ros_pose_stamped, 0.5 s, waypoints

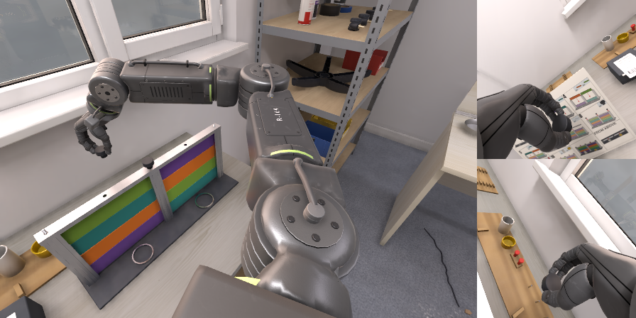R 560 -377 303, 0 1 -100, 99 13 0, 23, tips 13 20 105, 20 56 105, 5 56 105, -9 35 48, -18 34 44. L 443 302 334, 0 0 -100, -99 16 0, 24, tips 13 -20 104, 20 -57 105, 5 -56 105, -9 -36 48, -18 -34 44. Base. Head -69 41. Camera 82 -82 665, 26 -70 -66, -94 -35 0
right_pose: {position: {x: 0.5596, y: -0.3774, z: 0.3027}, orientation: {x: -0.661, y: -0.750, z: -0.002, w: 0.003}}
right_gripper: {position: 0.0233}
right_thumb: {thumb_x: 0.0127, thumb_y: 0.0203, thumb_z: 0.1049}
right_index: {index_x: 0.0199, index_y: 0.0561, index_z: 0.1053}
right_middle: {middle_x: 0.0052, middle_y: 0.0562, middle_z: 0.1053}
right_ring: {ring_x: -0.0088, ring_y: 0.0353, ring_z: 0.0482}
right_little: {little_x: -0.0182, little_y: 0.0341, little_z: 0.0441}
left_pose: {position: {x: 0.4435, y: 0.3020, z: 0.3341}, orientation: {x: -0.646, y: 0.763, z: 0.002, w: 0.001}}
left_gripper: {position: 0.0235}
left_thumb: {thumb_x: 0.0132, thumb_y: -0.0203, thumb_z: 0.1045}
left_index: {index_x: 0.0202, index_y: -0.0565, index_z: 0.1052}
left_middle: {middle_x: 0.0052, middle_y: -0.0563, middle_z: 0.1053}
left_ring: {ring_x: -0.0088, ring_y: -0.0358, ring_z: 0.0482}
left_little: {little_x: -0.0179, little_y: -0.0341, little_z: 0.0441}
base: {forward: 0.0000, left: 0.0000, turn_left: 0.000}
head: {pan: -1.209, tilt: 0.722}

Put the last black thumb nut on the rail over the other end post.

right_pose: {position: {x: 0.5602, y: -0.3739, z: 0.3038}, orientation: {x: -0.661, y: -0.750, z: 0.000, w: 0.002}}
right_gripper: {position: 0.0096}
right_thumb: {thumb_x: 0.0131, thumb_y: 0.0292, thumb_z: 0.1033}
right_index: {index_x: 0.0196, index_y: 0.0526, index_z: 0.1045}
right_middle: {middle_x: 0.0051, middle_y: 0.0526, middle_z: 0.1039}
right_ring: {ring_x: -0.0089, ring_y: 0.0355, ring_z: 0.0479}
right_little: {little_x: -0.0179, little_y: 0.0341, little_z: 0.0441}
left_pose: {position: {x: 0.4440, y: 0.3057, z: 0.3328}, orientation: {x: -0.646, y: 0.763, z: 0.001, w: 0.000}}
left_gripper: {position: 0.0083}
left_thumb: {thumb_x: 0.0128, thumb_y: -0.0284, thumb_z: 0.1026}
left_index: {index_x: 0.0198, index_y: -0.0541, index_z: 0.1043}
left_middle: {middle_x: 0.0052, middle_y: -0.0530, middle_z: 0.1042}
left_ring: {ring_x: -0.0086, ring_y: -0.0355, ring_z: 0.0483}
left_little: {little_x: -0.0174, little_y: -0.0340, little_z: 0.0441}
base: {forward: 0.0019, left: -0.0154, turn_left: -0.109}
